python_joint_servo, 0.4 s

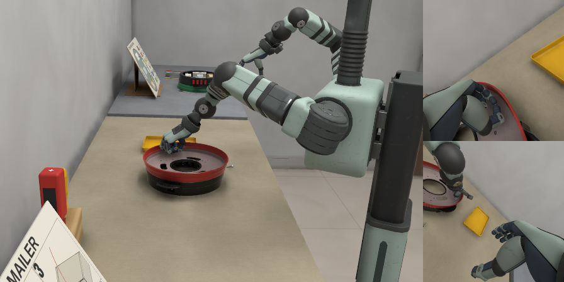R joints 151 67 69 119 80 -15 -50, 431 -287 278, 0 0 -100, 97 26 0, 70, tips 12 -2 104, 17 81 106, 3 81 105, -11 81 102. L joints 108 -13 56 66 71 6 35, 593 -14 50, 14 -16 -98, -76 -65 0, 0, tips 14 -30 90, 15 -47 92, 6 -37 53, -9 -35 48. Torso joints 678. Base. Camera -103 1272 611, 37 -87 -33, -91 -41 5
right.servo_j([2.644, 1.163, 1.207, 2.073, 1.401, -0.264, -0.874])
right.gripper.move(0.070)
right.move_thumb(0.012, -0.002, 0.104)
right.move_index(0.017, 0.081, 0.106)
right.move_middle(0.003, 0.081, 0.105)
right.move_ring(-0.011, 0.081, 0.102)
left.servo_j([1.885, -0.228, 0.969, 1.159, 1.240, 0.112, 0.610])
left.gripper.move(0.000)
left.move_thumb(0.014, -0.030, 0.090)
left.move_index(0.015, -0.047, 0.092)
left.move_middle(0.006, -0.037, 0.053)
left.move_ring(-0.009, -0.035, 0.048)
torso.move(0.678)
base.move(0.000, 0.000, 0.000)

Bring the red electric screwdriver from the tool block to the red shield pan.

right.servo_j([2.644, 1.163, 1.208, 2.074, 1.402, -0.264, -0.873])
right.move_thumb(0.013, -0.002, 0.104)
right.move_index(0.017, 0.081, 0.105)
right.move_middle(0.004, 0.082, 0.105)
left.servo_j([1.911, -0.220, 0.982, 1.175, 1.254, 0.099, 0.610])
left.move_thumb(0.015, -0.034, 0.088)
left.move_index(0.016, -0.040, 0.088)
left.move_middle(0.005, -0.037, 0.053)
left.move_ring(-0.009, -0.036, 0.047)
